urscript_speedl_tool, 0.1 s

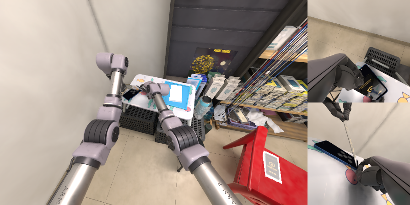R -57 598 549, -19 95 25, -57 -31 76, 0, tips 32 78 94, 26 110 122, 5 40 64, -11 38 59, -27 36 54. L -195 477 490, 45 73 52, 53 -68 50, 0, tips 15 -43 124, 21 -53 126, 5 -52 125, -12 -43 56, -28 -40 51. Base. Head -3 53. Camera 1149, 0 80 60, 100 0 0

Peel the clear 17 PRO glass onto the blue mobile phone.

speedl(in_tool([0.000, 0.000, 0.000, 0.00, 0.00, 0.00]), a=5) # right
rq_move(255) # right
set_thumb([0.000, 0.000, 0.000]) # right
set_index([0.000, 0.000, 0.000]) # right
set_middle([0.000, 0.000, 0.000]) # right
set_ring([0.000, 0.000, 0.000]) # right
set_little([0.000, 0.000, 0.000]) # right
speedl(in_tool([-0.001, -0.018, -0.002, 0.20, -0.05, -0.03]), a=5) # left
rq_move(255) # left
set_thumb([0.000, 0.000, 0.000]) # left
set_index([0.000, 0.000, 0.000]) # left
set_middle([0.000, 0.000, 0.000]) # left
set_ring([0.000, 0.000, 0.000]) # left
set_little([0.000, 0.000, 0.000]) # left
set_base([0.000, 0.000, 0.00])
set_head([0.00, 0.00])
